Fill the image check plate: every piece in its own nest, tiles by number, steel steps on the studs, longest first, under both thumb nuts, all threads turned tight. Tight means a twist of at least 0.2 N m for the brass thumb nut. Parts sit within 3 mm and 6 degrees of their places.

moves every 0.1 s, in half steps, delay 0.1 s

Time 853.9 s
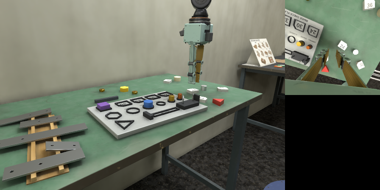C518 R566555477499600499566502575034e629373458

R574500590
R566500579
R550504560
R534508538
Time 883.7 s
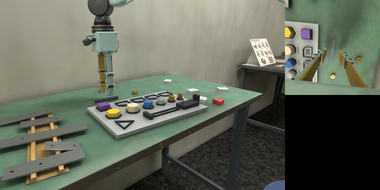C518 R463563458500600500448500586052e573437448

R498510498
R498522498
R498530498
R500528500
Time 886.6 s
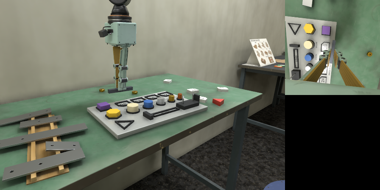C518 R483554443497600500447498585014e588411439

R602496426499498494500
R602498426499498494500
R600498426
R591498434499498494500
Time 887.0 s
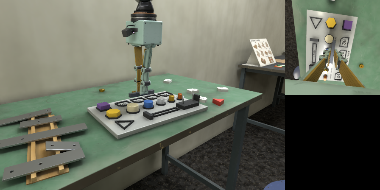C518 R505554427497600501445498584014e600396430

R579502442
R553516459
R530532476
R514536489
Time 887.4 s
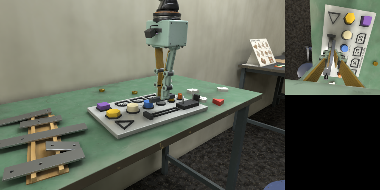C518 R522555415498600501445498583014e608388423

R507530495
R502520498
R500510500500498500500
R500502500
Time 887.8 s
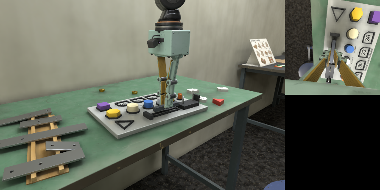C518 R524562413500600500445500583014e605391422

hold
hold
hold
R500502500
R500506500
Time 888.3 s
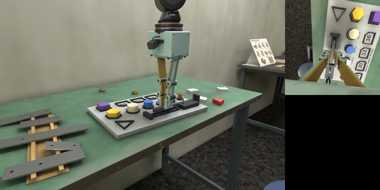C518 R524562413500600500444500583014e604392422

R500508500
R500508500
R500508500
R500508500
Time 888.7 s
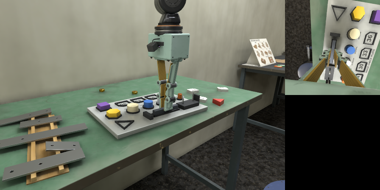C518 R524564413500600500444500583014e604393422

R502504500
R502502500
hold
hold
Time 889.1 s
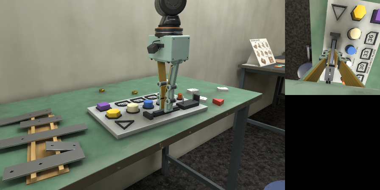C518 R524565413500600500444500583014e603393422

R500502500500500500540
R500502500500500500540
R500500500500500500540
R500500500500500500537
hold
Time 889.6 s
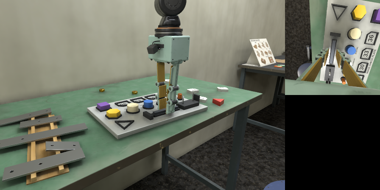C518 R524565413500600500444500583041e603393422

hold
hold
hold
R500496500
R500488500
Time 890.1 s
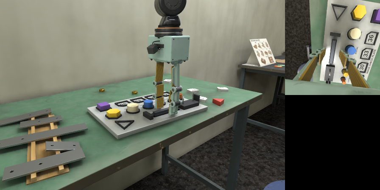C518 R524565413500600500444500583064e603393422

R505470503
R516448509500498500500
R536436520500496500500
R562438535500492500500
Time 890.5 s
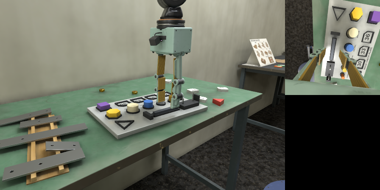C518 R526557415500600500443500582064e607389422

R582454548500488498500
R599472559500486498500
R605490562500486498500
R612496564501486496500
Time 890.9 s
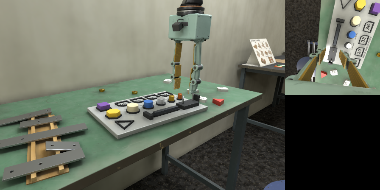C518 R545549425498600500436499577064e621376428

R612498564501484496500
R612498566501484496500
R608502563501486496500
R598508555503486495500
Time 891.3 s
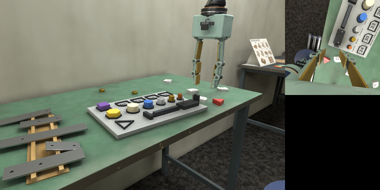C518 R569549439498600499428499569064e635367436

R575524543503490493500
R550544529503494493500
R525552516503496495500
R511544506
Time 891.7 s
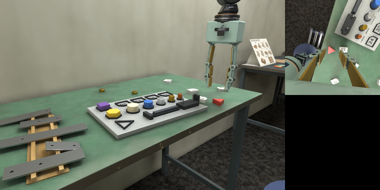C518 R583555447499600499423499564064e639365442

R507528503
R502516502
R500508500
hold
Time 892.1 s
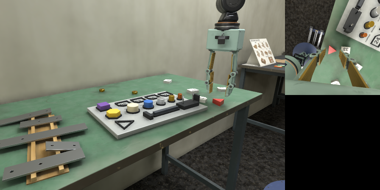C518 R584561448500600500423500564064e633369443

hold
hold
R500504502500500500492
R500512502
R500524500
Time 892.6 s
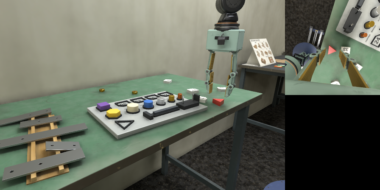C518 R584561448500600500423500564064e632369443

R500534500
R500532500
R500524500
R502512500
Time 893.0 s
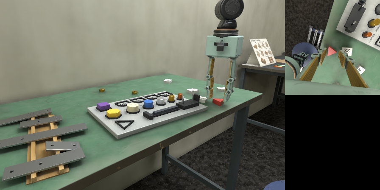C518 R584567448500600500423500564056e627373443

R500506500
R500502500
hold
hold
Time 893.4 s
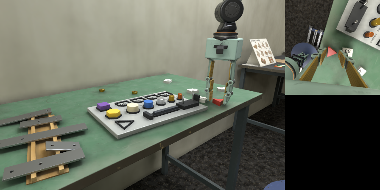C518 R584569448500600500423500564056e625374443

R500500500500500500473
hold
hold
hold
hold
